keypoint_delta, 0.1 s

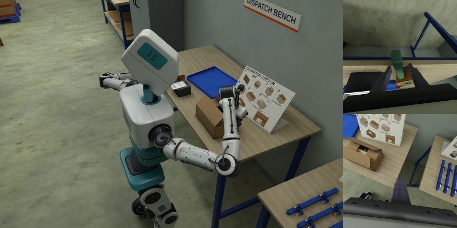R 300 874 967, 34 91 26, 61 0 -79, 0. L -121 1191 1806, 56 71 44, -62 0 78, 60. Base. Camera 2074, -2 64 77, 100 3 0

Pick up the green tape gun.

R500500500497500503503500496 L500499500524500469475500531 B500500500
